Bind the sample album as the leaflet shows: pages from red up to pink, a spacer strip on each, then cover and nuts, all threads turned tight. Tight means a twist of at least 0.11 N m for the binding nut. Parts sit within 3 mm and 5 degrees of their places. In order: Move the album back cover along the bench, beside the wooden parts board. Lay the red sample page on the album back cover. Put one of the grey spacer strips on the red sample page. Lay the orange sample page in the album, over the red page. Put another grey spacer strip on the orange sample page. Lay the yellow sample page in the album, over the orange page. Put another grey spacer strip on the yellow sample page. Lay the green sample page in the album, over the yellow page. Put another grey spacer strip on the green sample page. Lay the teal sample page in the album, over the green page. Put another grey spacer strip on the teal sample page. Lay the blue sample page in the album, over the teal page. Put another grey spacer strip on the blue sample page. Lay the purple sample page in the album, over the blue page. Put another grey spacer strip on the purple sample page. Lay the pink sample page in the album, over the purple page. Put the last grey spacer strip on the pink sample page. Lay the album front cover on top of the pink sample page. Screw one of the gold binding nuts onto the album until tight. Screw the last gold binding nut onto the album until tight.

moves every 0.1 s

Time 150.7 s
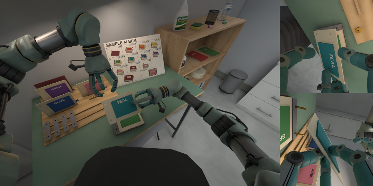C547 R489613334407508464480407531000t500493646i509506647m494502645e585609298 L458590332510597476437525574044t500530646i526485647m474485647e395551312

R513512500469503483500 L449538492496462509500
R513512500469503483500 L445542492496462510500
R514512500470502483500 L445542492496462510500e462531466
R513511500473502485500 L445542491496462510500
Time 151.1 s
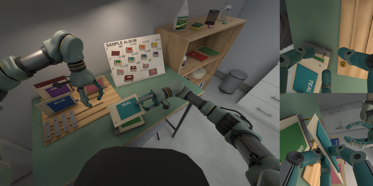C547 R494618335408514462464431562000t500493646i509506647m494502645e589606299 L439605330510597476408519535045t500531646i526485647m474485647e381561301

R512510500477502487500 L446542491497462510500
R509506500483502490500 L446542491501462510500
R506504499488501493500 L448543491506462511500
L453541491511462512500
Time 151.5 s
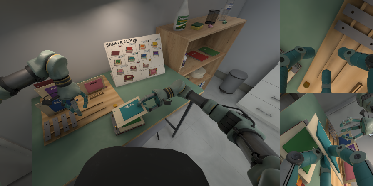C547 R497620335410517461458450576000t500493646i509506647m494502645e590603300 L420620327508598483401507490045t500531646i526485647m474485647e369569286

L461536492514463512500
L472526493513469510500
L482517495510477507500
L491508497506487503500
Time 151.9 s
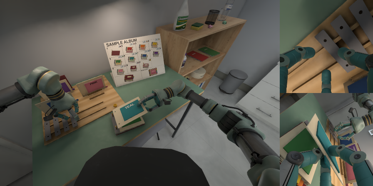C547 R497620335410517461458451576000t500493646i509506647m494502645e591603300 L410629326501600497409500458045t500531646i526485647m474485647e363573274

Ri472482476 L497503499
hold
hold
hold
R499500498500500501500 L501501499
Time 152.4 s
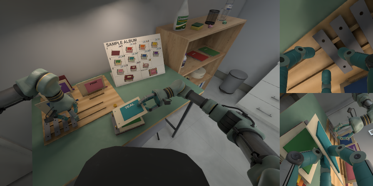C547 R497620335410517461458451576000t500493646i509506647m494502645e590603300 L409630325500600500411500454045t500531646i526485647m474485647e362573272

R497502497501500503500 L501504499
R494505496502501505500 L501508499
R492506495503501507500 L501511499
R492506494502501506500 L501511499
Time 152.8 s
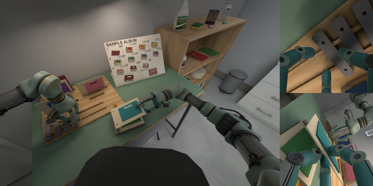C547 R495622334408513462461446575000t500493646i509506647m494501645e589606299 L409634326501600500411500454045t500531646i526485647m474485647e362574272

R493505495502500505500 L500510498
R496503497 L500508499
R499503498 L501507499
R501502499 L501505499
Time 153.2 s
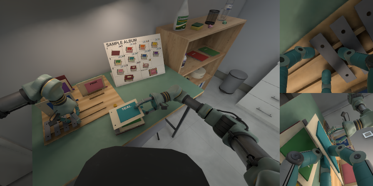C547 R493623334408510462463444574000t500493646i509506647m494501645e587608298 L409637326501600500411500454045t500531646i526485647m474485647e363576272

R501503498
R501503499 L501500499
R501504498
R501505499
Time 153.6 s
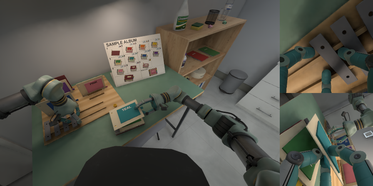C547 R493625334408510462463444574000t500493646i509506647m494501645e587609298 L409638326500600500411500454045t500531646i526485647m474485647e363576272

R501505498
R501504499t500517490
R501502498
hold
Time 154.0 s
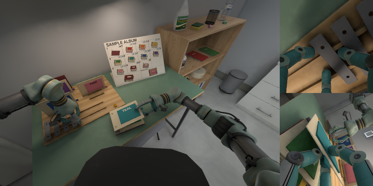C547 R493627334408510462463444574000t500493646i509506647m494501645e586609298 L409638326500600500411500454045t500531646i526485647m474485647e363576272

hold
R501499499
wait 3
R500500498501500499500t500515491i474484479m521490484 Lt500495500i496502500m504503500
R500501498502500497500t500511494i478486484m517493489
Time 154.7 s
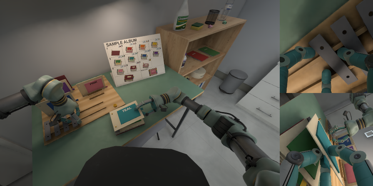C547 R493627333408511462462444574000t500493646i509506647m494501645e586609298 L409638326500600500411500454041t500528647i525486647m475486647e363576272

R500503498503500493500t500509496i481488487m514494492 Lt500495500i496502500m504502500
R500505498504500490500t500507497i483489489m511496493 Lt500495500i496503500m505502500
R500506499505500488500t500506497i485490490m510497494 Lt500495500i496503500m505502500
R501507499506500487500t500505497i487491492m509498495 Lt500501500i495503500m505503500
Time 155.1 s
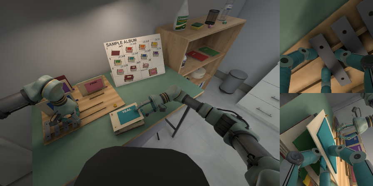C547 R493630333410524463456446571002t500491647i509506647m492501646e588607299 L409638326500600500411500454033t500524647i522487647m479487647e363576272

R501506499505499489500i488492493m509499496 Lt500501500i495503500m499500500
R501504499503500492500t500504498i492494495m507499497 Li494504499
Rt500502499i497498498m502500499 Lt500493498i497502498m504503498
Rt500499500i500501500m499500500 Lt500490497i496503497m508505497
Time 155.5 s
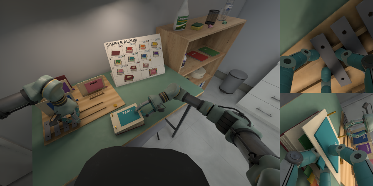C547 R493632334413533464451447569004t500490647i511506647m492501646e589604300 L409638326500600500411500454030t500525647i518489647m480488647e363576272

Rt500498500i501501500m498501500 Lt500492498i498503498m507505498
Rt500497500i502502500m497502500 Lt500495499m503504499
Rt500496500i503502500m496503500
Rt500494499i504503499m495505500 Lt500495498
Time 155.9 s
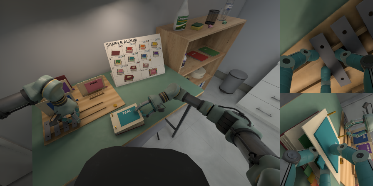C547 R493632334413533464451447569010t500487647i513507647m490502646e589604300 L409638326500600500411500454029t500525647i518489646m482488647e363576272

Rt500496500i502501500 Lm502505499
Rt500498500m498504501 Li498504499
Ri499500500 Lm502505498
Lt500494498
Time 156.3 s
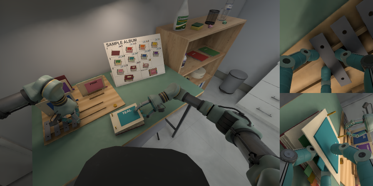C547 R493632334413533464451447569017t500483647i514508647m486507647e589604300 L409638326500600500411500454029t500525647i519489647m482489647e363576272

hold
R502499499
R504499500
R507499501 Li498505498
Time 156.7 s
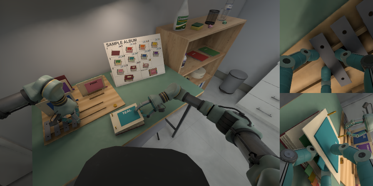C547 R493632334413533464451447569017t500483647i514509647m486507647e589604300 L409638326500600500411500454029t500525647i519489647m482489646e363576272

R512498503 Lm503505498
R517498506
R521498508 Lt500493498
R523498508t500497500i502501500m498502500 L501498498m502506499
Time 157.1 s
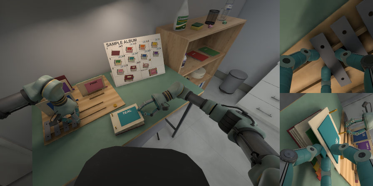C547 R498632336413533464451447569017t500483647i514509647m486507647e591602300 L409638326500600500411500454029t500525647i519489646m482489646e363576272

R524495508 L501493498t500493497
R525491508t500498500 L500488498
R526485509 L500484499
R525481509i501500500 L501483499500501501500
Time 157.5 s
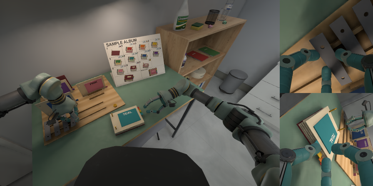C547 R508629340413533464451447569022t500481647i516510647m484509647e594599300 L409634325500600500411500454029t500525647i518490646m481489647e362575272

R521482507 L504486499500508501500
R515485505 L506488499500518500500
R508492502 L511487498500535500500
L516482498500548500500
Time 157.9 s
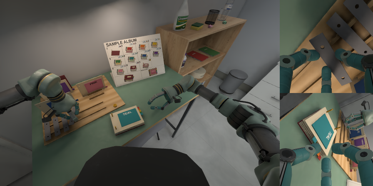C547 R512625342413533464451447570022t500481647i516509647m484509647e596595301 L411630325500600500402500479029t500525647i518490646m481489647e362573273

R501498499 L522477497500557500500
L526477496500559500500
L529480496500559500500
L532485496500559500500
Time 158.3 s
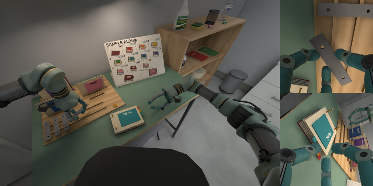C547 R512625342413533464451447569022t500481647i516509647m484509647e596595301 L420623325500600500412500548029t500525647i518490646m481489647e365569279

L535491496500560500500
L537495495500560500500
L538498495500560500500
L538498495500559500500
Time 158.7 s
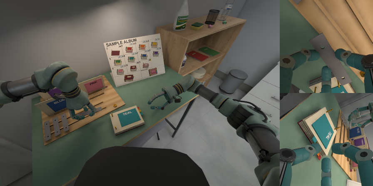C547 R512625342413533464451447569022t500481647i516509647m484509647e596595301 L431622324500600500458500591029t500525647i518490646m481489647e370567288

L538499496500559500500
L538499496500560499500
L538499496500560499500
L537500495500560500500
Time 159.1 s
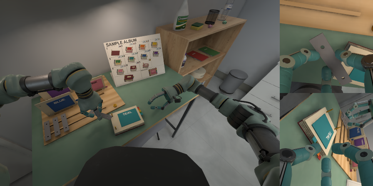C547 R512625342413533464451447569022t500481647i516509647m484509647e596595301 L446622322500600500538500593029t500525647i518490646m481489647e378565298

L535501495500559500500
L530502496500557500500
L523501497500548500500
L515500498500535499500
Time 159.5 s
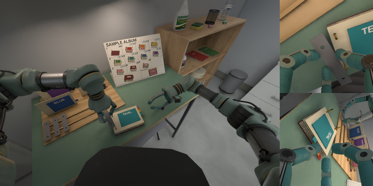C547 R512625342413533464451447570022t500481647i516509647m484509647e596595301 L455623321499600500587501550029t500525647i518490646m481489647e386562306

L508499498500520499500
hold
hold
hold
hold
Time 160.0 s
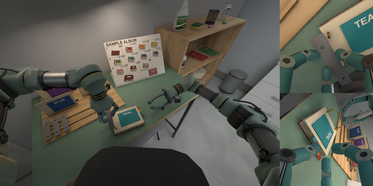C547 R512625342413533464451447570022t500481647i516509647m484509647e596595301 L457623321500600500592500539029t500525647i518490646m481489647e388561307

hold
L499499499
hold
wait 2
L502501499
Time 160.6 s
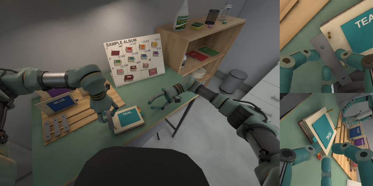C547 R512625342413533464451447570022t500481647i516509647m484509647e596595301 L457623321500600500592500540029t500525647i518490646m481489647e388561307

L503503500
L506507502500500499500
L507508503500500497500
L507508503499500497500
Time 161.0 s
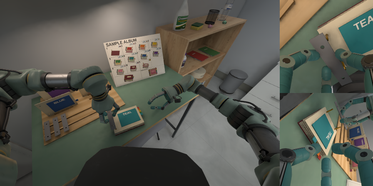C547 R512625342413533464451447569022t500481647i516509647m484509647e596595301 L458625322501600499592499540029t500525647i518490646m481489647e389563308

L506506502
L503505500500500499500
L502504499
L500503499
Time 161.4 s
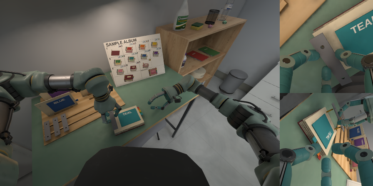C547 R512625342413533464451447570022t500481647i516509647m484509647e596595301 L460627323504600499592497540029t500525647i518490646m481489647e389565308

L500503499
L500503499
L500503498
L500503499
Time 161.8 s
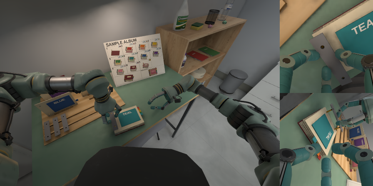C547 R512625342413533464451447569022t500481647i516509647m484509647e596595301 L460629323504600499592497540029t500525647i518490646m481489647e389566308

L500502499
L500501499
hold
hold
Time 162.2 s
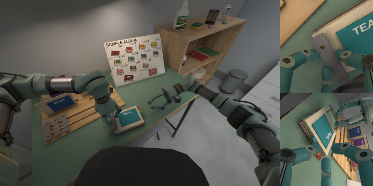C547 R512625342413533464451447570022t500481647i516509647m484509647e596595301 L460630323504600499592497540029t500525647i518490646m481489647e389566308

hold
L500501499
L500503499
L500507499
L500510499
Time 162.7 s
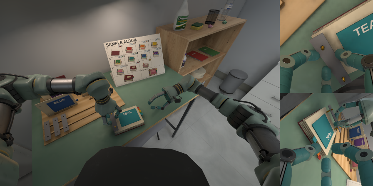C547 R512625342413533464451447569022t500481647i516509647m484509647e596595301 L460631323504600499592497540029t500525647i518490646m481489647e389567308

L500510499
L500508498t500494498i499503499m503504498
Lt500498500i500501500m501501500
Lt500501500i501500500m499500500
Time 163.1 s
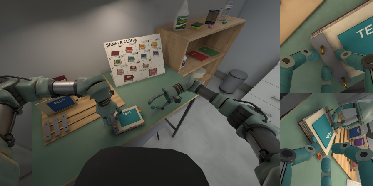C547 R512625342413533464451447569022t500481647i516509647m484509647e596595301 L460634323504600499592497540030t500526647i519489646m481489647e389569308

Lt500503500i502499500m498499500
L500500499t500504500i503499500m497499500
Lt500505500i504498500m496498500
Lt500505500i505497500m494497500
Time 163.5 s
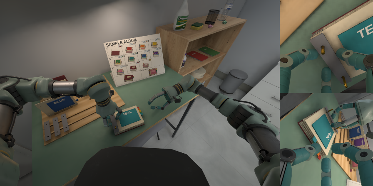C547 R512625342413533464451447569022t500481647i516509647m484509647e596595301 L460634323504600499592497540035t500528647i521488646m479488647e389569308

Lt500505500
Lt500504500i503498500
Lt500503500
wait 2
L500498499
L500492499t500501501
